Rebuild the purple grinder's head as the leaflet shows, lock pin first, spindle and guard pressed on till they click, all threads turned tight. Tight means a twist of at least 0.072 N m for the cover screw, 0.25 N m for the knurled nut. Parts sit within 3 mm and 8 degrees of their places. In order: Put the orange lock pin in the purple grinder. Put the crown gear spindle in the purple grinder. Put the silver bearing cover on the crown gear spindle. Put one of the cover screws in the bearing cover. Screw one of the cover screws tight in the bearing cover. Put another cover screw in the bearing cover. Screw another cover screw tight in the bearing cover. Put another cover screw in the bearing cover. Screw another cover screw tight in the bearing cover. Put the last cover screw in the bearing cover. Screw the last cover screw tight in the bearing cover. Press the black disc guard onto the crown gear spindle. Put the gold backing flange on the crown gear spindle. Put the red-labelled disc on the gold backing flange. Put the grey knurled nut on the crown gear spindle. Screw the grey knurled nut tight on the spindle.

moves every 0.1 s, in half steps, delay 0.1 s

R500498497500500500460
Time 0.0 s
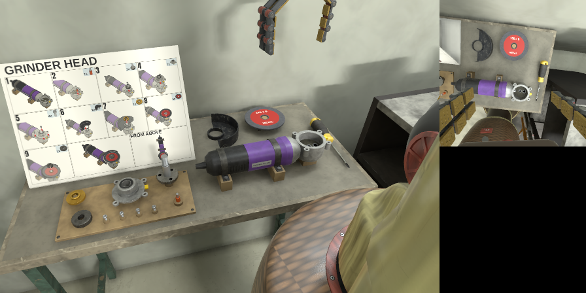C539 R541560415500600499592500538132e549433328

R489502488500500500460
R472510474500502500460
R447520456
R425528438500504500500
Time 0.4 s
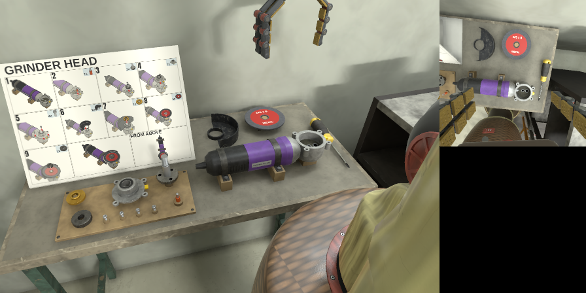C539 R538562412500600499593500538130e549432327

R408536424501506501460
R399542418501506501460
R397544415500506503460
R397544415499506501460
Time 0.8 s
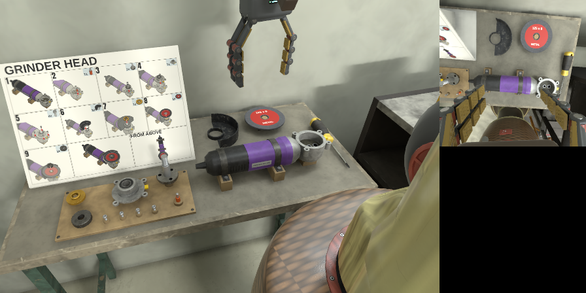C539 R519570398501600500594499534098e544432322

R398542417500506503460
R397542415500506503460
R397542415498506504460
R397544415498506504460
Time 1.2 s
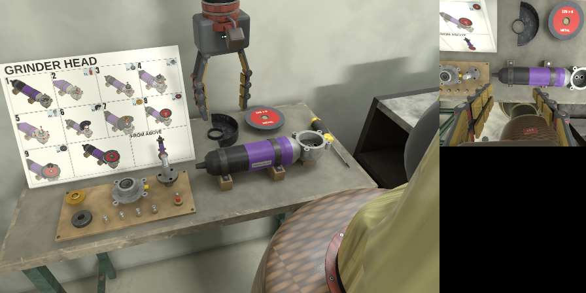C539 R498579382501600501595498530072e536433320

R401554420498506504460
R408564424498506504462
R427582440497506503500
R451598458497506503500
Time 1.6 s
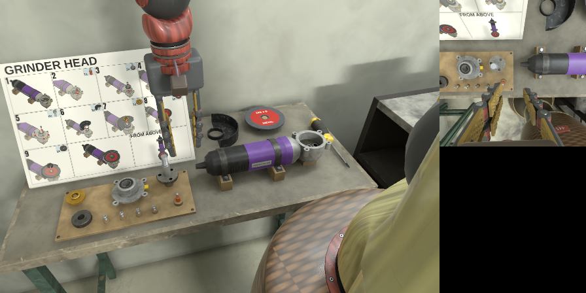C539 R478591367501600501597499526036e524437320

R477596478
R493576493500502503500
R501544499
hold
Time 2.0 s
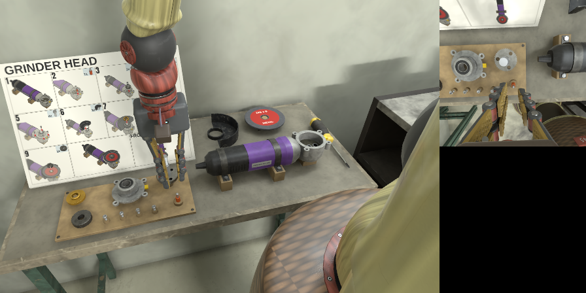C539 R473609363501600500597499524020e512447328

hold
R501496499
hold
hold
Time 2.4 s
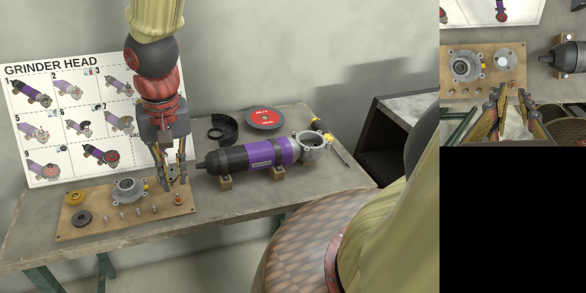C539 R473610362500600500597500524020e510448329

R503498500
R503496500
R504494499
hold
hold
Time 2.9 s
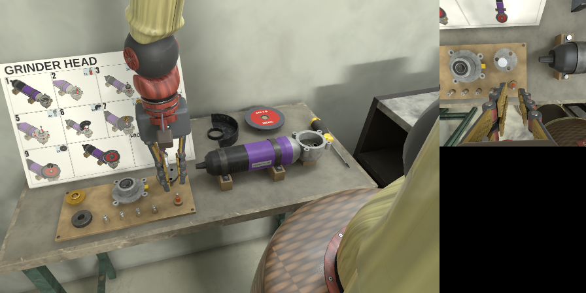C539 R473610363500600500597500524020e511448329

hold
R501518504
R502538509501500501500
R504548507
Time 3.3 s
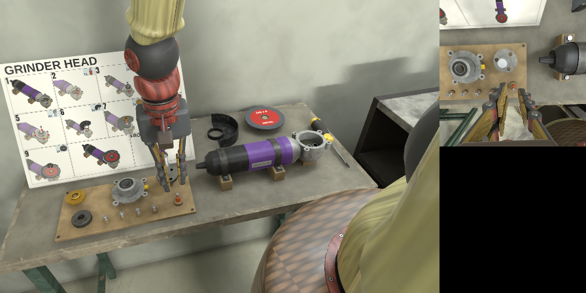C539 R473612363500600500597500524020e510449329

R503540503
R504522499
R503506497
hold
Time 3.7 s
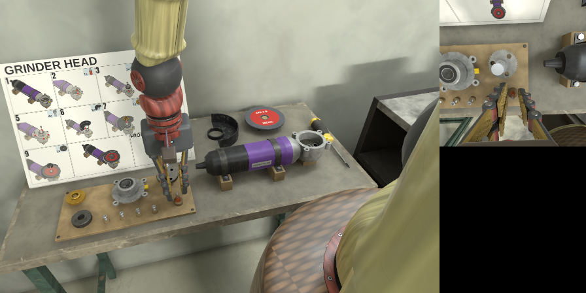C539 R474619364500600500597500524020e506454334

R503496497500500500480
hold
hold
hold
hold
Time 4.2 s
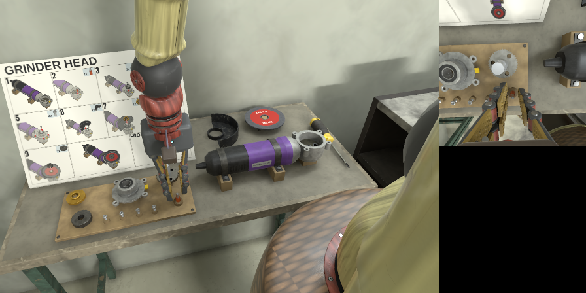C539 R474619364500600500597500524020e506454334

hold
hold
hold
hold
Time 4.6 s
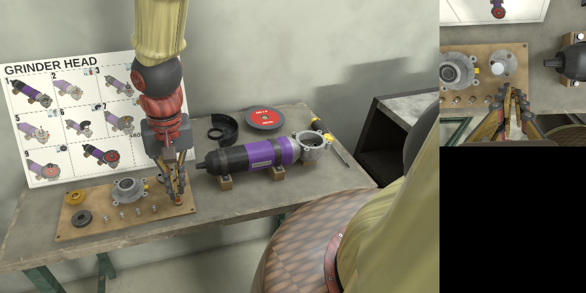C539 R474619364500600500597500524005e506454334

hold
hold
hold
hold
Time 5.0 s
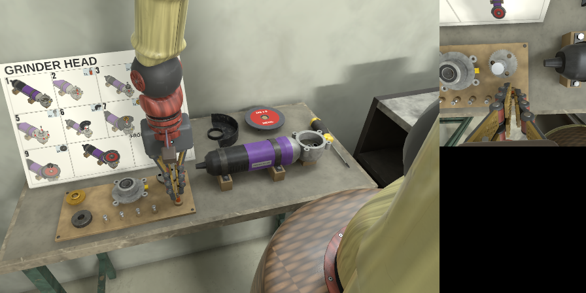C539 R474619364500600500597500524004e506454334

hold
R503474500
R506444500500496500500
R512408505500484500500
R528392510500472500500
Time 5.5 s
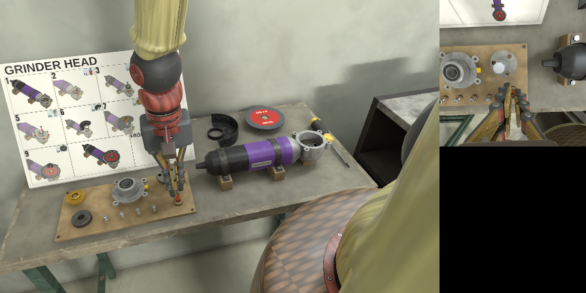C539 R474615364500600500597500524005e508451331

R558402526500466500500
R590428543499462499500
R615464558499460499500
R626488565500460497500
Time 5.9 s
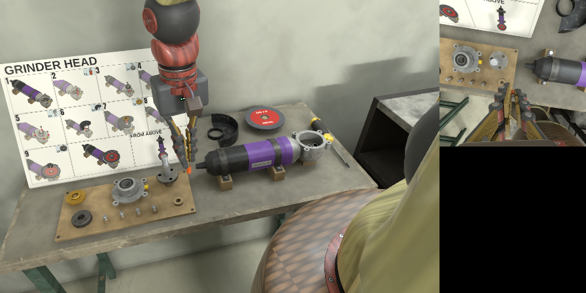C539 R484596368499600500589501545005e523440324

R631500565502462496500
R631500562502460496500
R631500562503460497500
R631502562503460497500
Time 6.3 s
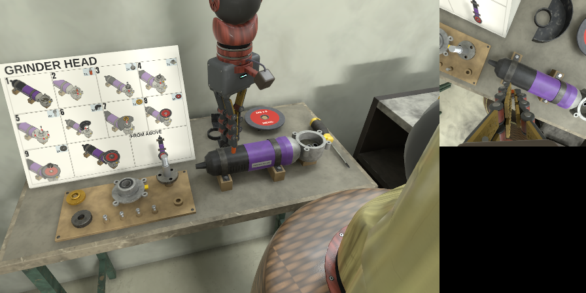C539 R508595381499600499574502567004e535439328

R633502564502460496500
R630502563502460496500
R626502562502464496500
R615506553502466496500
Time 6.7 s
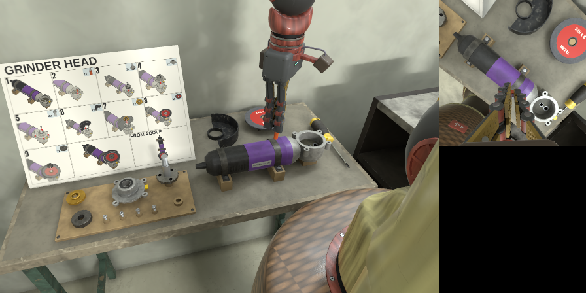C539 R534596393499600500553501585004e545440335

R588512541502474496500
R561518529500482497500
R532514514
R511506503501496499500
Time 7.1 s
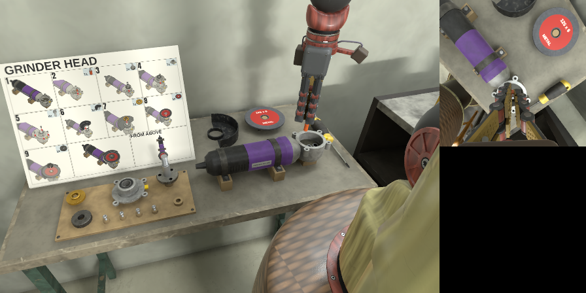C539 R552598402499600499537501593004e553443341

hold
hold
hold
hold
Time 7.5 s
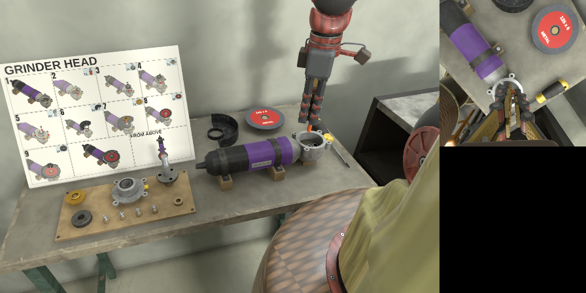C539 R554599403500600500535500594004e553444342

hold
R499498499
hold
hold
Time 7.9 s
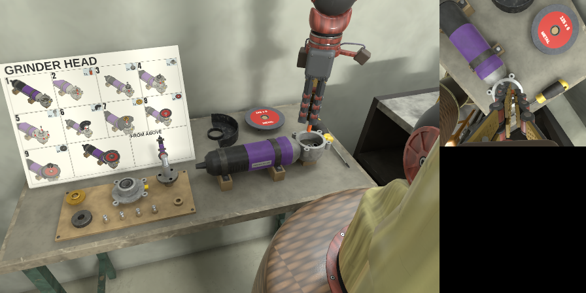C539 R553599403500600500535500594004e553444342

hold
R516500491
R529506485
R532518482
R525528486
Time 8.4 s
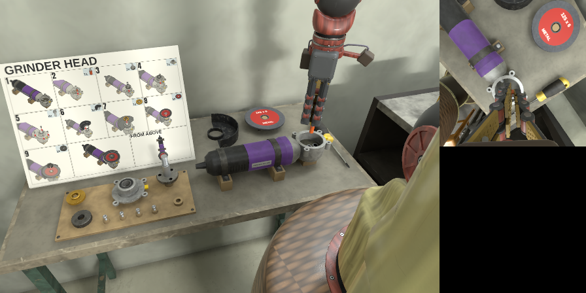C539 R556600402500600500535500594004e555444342

R515534492
R504530496
R500518497
hold
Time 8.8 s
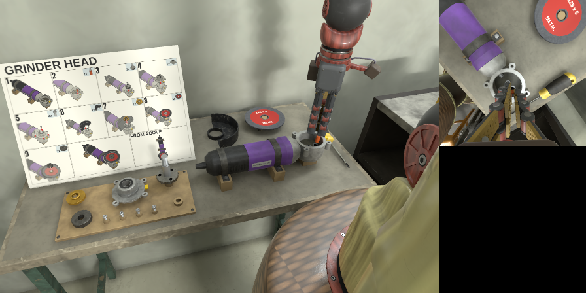C539 R559606400500600500535501594004e556447346

hold
R500496497
hold
R500500500
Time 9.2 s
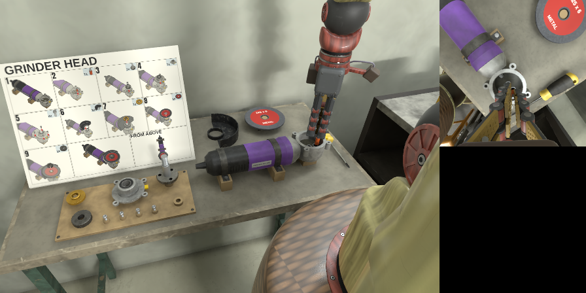C539 R559607400500600500535500594004e556448347

R500502500
R499504499
R500506497
R500506497
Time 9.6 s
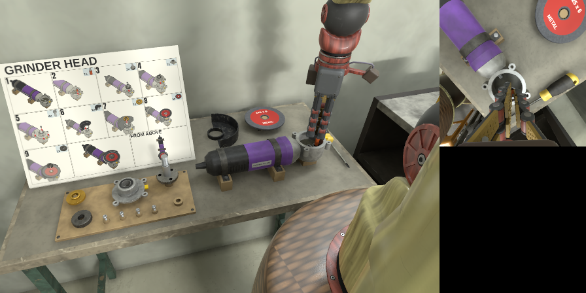C539 R559608400500600500535500594004e556448347

R500506497
hold
hold
R500496497
